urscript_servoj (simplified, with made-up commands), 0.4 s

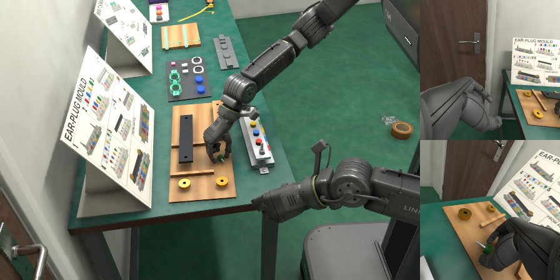R joints 29 23 -55 78 36 -41 19, 514 -46 18, -9 18 -98, 89 45 0, 14, tips 12 21 104, 13 58 105, 5 36 62, -8 34 55, -18 33 49. L joints -23 41 -6 125 23 -39 72, 421 222 152, 29 -62 -73, -91 -42 0, 18, tips 12 -18 104, 13 -61 106, 5 -36 62, -9 -33 55, -18 -33 50. Torso joints 852. Base. Camera 494 777 812, 4 -75 -66, -100 1 -7
right: servoj([0.5035, 0.4007, -0.9660, 1.3566, 0.6358, -0.7189, 0.3393])
right: rq_move(210)
right: set_thumb([0.012, 0.021, 0.104])
right: set_index([0.013, 0.058, 0.105])
right: set_middle([0.005, 0.036, 0.062])
right: set_ring([-0.008, 0.034, 0.055])
right: set_little([-0.018, 0.033, 0.049])
left: servoj([-0.3944, 0.7229, -0.0981, 2.1849, 0.4011, -0.6793, 1.2486])
left: rq_move(197)
left: set_thumb([0.012, -0.018, 0.104])
left: set_index([0.013, -0.061, 0.106])
left: set_middle([0.005, -0.036, 0.062])
left: set_ring([-0.009, -0.033, 0.055])
left: set_little([-0.018, -0.033, 0.050])
set_torso([0.852])
set_base([0.000, 0.000, 0.0000])

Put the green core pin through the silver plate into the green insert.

right: servoj([0.5317, 0.4135, -0.9252, 1.1556, 1.3495, -0.6230, -0.1169])
right: rq_move(211)
right: set_thumb([0.013, 0.021, 0.104])
right: set_little([-0.018, 0.033, 0.050])
left: set_thumb([0.012, -0.017, 0.104])
left: set_index([0.013, -0.061, 0.105])
left: set_middle([0.005, -0.036, 0.063])
left: set_ring([-0.009, -0.034, 0.055])
left: set_little([-0.018, -0.033, 0.049])
